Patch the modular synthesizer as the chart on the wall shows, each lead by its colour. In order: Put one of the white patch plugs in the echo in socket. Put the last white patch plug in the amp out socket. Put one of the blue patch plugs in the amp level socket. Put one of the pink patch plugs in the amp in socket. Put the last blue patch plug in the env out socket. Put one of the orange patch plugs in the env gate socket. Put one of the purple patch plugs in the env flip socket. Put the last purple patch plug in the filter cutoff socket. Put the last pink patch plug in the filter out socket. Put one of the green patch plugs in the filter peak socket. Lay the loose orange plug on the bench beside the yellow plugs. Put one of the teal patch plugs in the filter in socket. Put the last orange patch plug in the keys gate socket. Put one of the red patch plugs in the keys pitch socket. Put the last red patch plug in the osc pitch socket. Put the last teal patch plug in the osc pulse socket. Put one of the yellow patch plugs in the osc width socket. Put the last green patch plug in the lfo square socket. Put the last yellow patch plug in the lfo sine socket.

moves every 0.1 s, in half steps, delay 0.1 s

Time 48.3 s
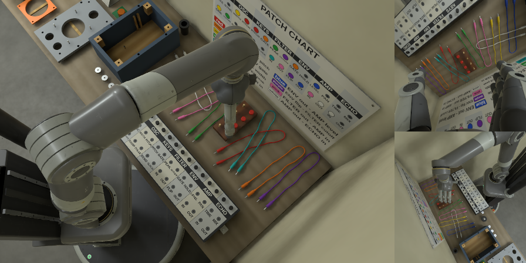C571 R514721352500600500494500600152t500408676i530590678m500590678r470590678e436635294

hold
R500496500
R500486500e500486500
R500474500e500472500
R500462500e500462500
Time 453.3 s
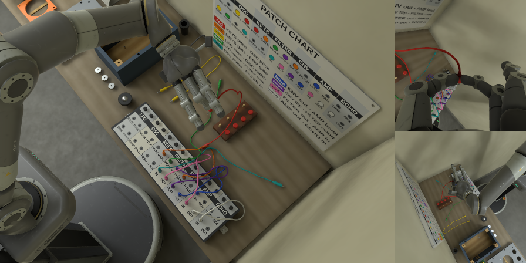C571 R501698342561545435480429432003t500485659i530598675m500511661r470599675e413613320

R448410527544532431500i500498501m500471478
R460412523545530435500
R474412515544528444500i500498501r500498501
R491412506537522457500
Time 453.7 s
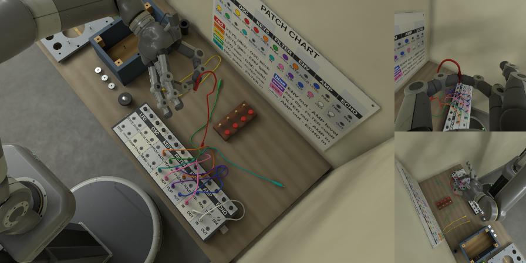C571 R491678348566536434439476425003t500485659i530596676m500511661r470596675e399607319

R506412500522514474500
R520418496510506487500
R530432494
R541450490
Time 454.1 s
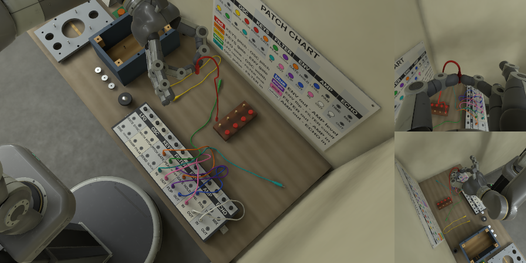C571 R493659347567535434430499429003t500485659i530595676m500511661r470595676e395604315

R549474489
R559492487
R568498486
R575500483
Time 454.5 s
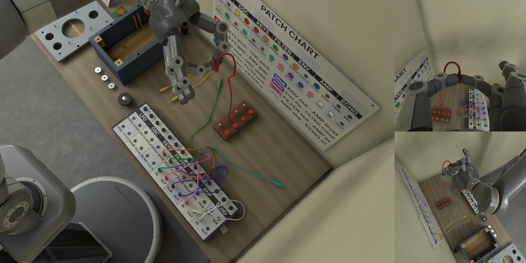C571 R505654345566535434430498429003t500485659i530595676m500511661r470595676e398605315

R579500481e540516503
R579502481
R579502481
R577500482
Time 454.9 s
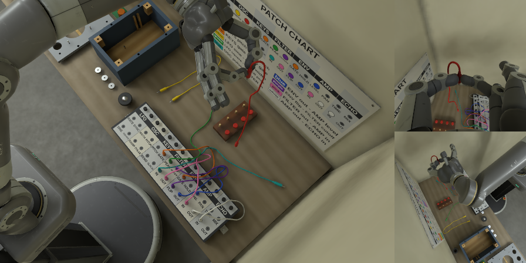C571 R522654341566535434430498429003t500485659i530595676m500511661r470595676e407609318

R575500483
R569506483502498499500
R559516487
R548540490
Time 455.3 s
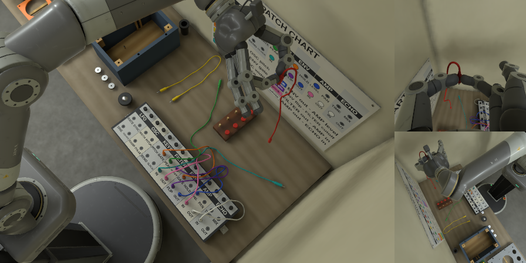C571 R538655337566536434429499429003t500485659i530595676m500511661r470595676e417615320

R538572491
R513606495
R477630496
R431642500
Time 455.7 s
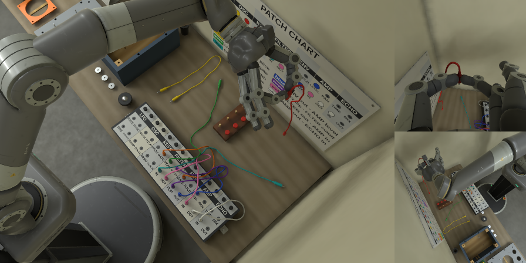C571 R544674335566536434430499429003t500485659i530595676m500511661r470595676e423620323

R390646501
R363646501e465496527
R350646502e467506535
R347646501e468520549
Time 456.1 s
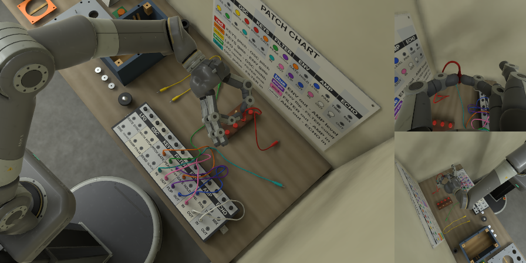C571 R519706335567535435431499428003t500485659i530595676m500511661r470595676e416620328

R346648501e469534564
R344644502e469546573
R344632502e464556577
R354616500e460558572
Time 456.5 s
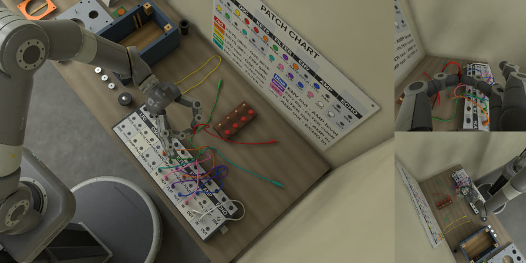C571 R484738335568535435431500428003t500485659i530595676m500511661r470595676e409626341

R369598501e460554561
R399584501e467556552
R436574502e480552542
R467556503e495544530
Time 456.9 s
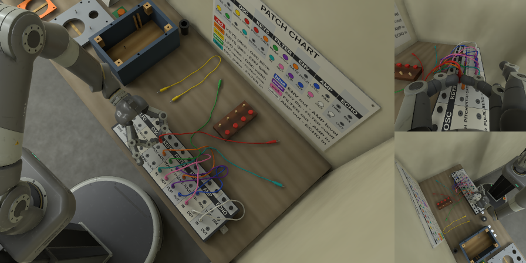C571 R459759335567535435431499428003t500485659i530595676m500511661r470595676e400639356

R488534503e502528516
R497518499e505514507
Rt500516489i500497501m500476483r500498501e504504500
Rt500513491i500494503m500480487r500494502
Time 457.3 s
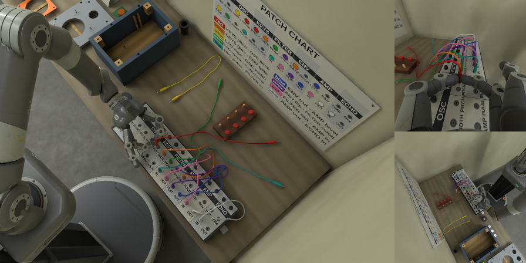C571 R456766335567535434430499428003t500485659i530595676m500511661r470595676e399646361

R501500502500500500500t500510493m500485491r500495502
Ri500499501m500486491r500499501
Ri500502499r500502499
R500498500
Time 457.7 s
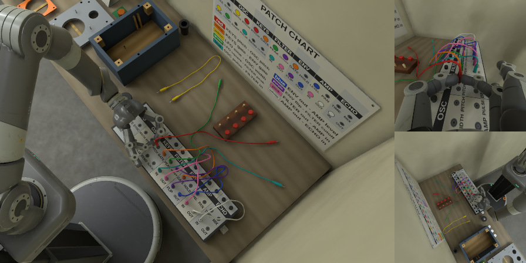C571 R456766335567535434430499428003t500485659i530591678m500511661r470591678e399646361

R498504501502500499500i500502499r500502499
R495516504503502497500
R497520503500502496500
R500518500
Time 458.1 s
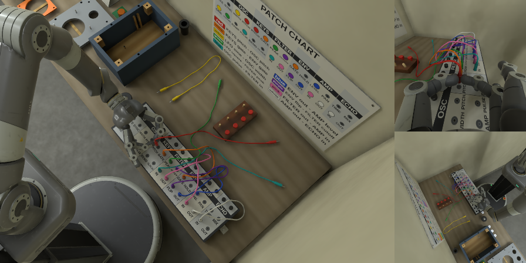C571 R455768336567535434429501429003t500485659i530593677m500511661r470593677e399647361

R502516499
R503512497
R502510499502500499500
Rt500511493i500502499m500483489r500501500
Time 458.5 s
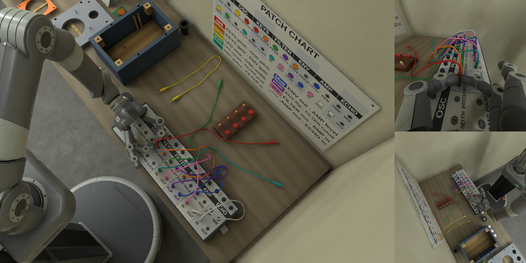C571 R456772336567534434429501429003t500485659i530593677m500511661r470595676e399651363

R500504500t500513491m500480487
R500506500t500515490m500477485r500499500
R500506500t500517488m500475482
R500506500t500518487m500472480r500498501
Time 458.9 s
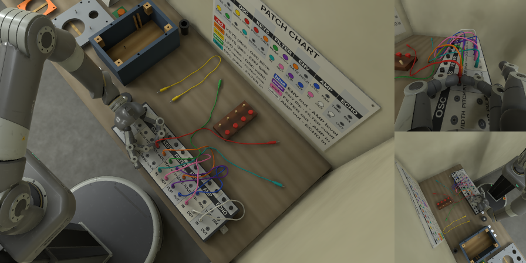C571 R456772336567534434429501429003t500485659i530595676m500511661r470596675e399652364

R500508500t500519486m500471478
R500508500
R500508500
R500510500
